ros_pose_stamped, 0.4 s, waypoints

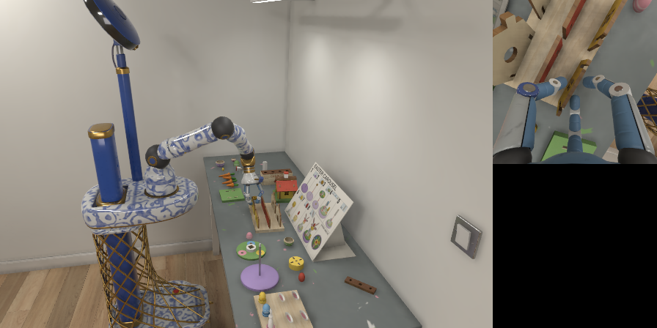R 498 11 65, 3 -34 -94, -100 5 -5, 30, tips 0 -23 147, 20 11 147, -20 11 147. Base. Camera 147 -1571 953, 18 90 -39, 98 -20 -1
pose: {position: {x: 0.4984, y: 0.0108, z: 0.0652}, orientation: {x: 0.674, y: -0.718, z: 0.138, w: 0.107}}
gripper: {position: 0.0297}
thumb: {thumb_x: 0.0000, thumb_y: -0.0226, thumb_z: 0.1465}
index: {index_x: 0.0199, index_y: 0.0114, index_z: 0.1465}
middle: {middle_x: -0.0199, middle_y: 0.0114, middle_z: 0.1465}
base: {forward: 0.0000, left: 0.0000, turn_left: 0.000}

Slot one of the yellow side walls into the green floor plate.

pose: {position: {x: 0.4986, y: 0.0110, z: 0.0652}, orientation: {x: 0.674, y: -0.718, z: 0.139, w: 0.106}}
gripper: {position: 0.0208}
thumb: {thumb_x: 0.0000, thumb_y: -0.0176, thumb_z: 0.1465}
index: {index_x: 0.0159, index_y: 0.0094, index_z: 0.1465}
middle: {middle_x: -0.0159, middle_y: 0.0094, middle_z: 0.1465}
base: {forward: 0.0000, left: 0.0002, turn_left: 0.000}
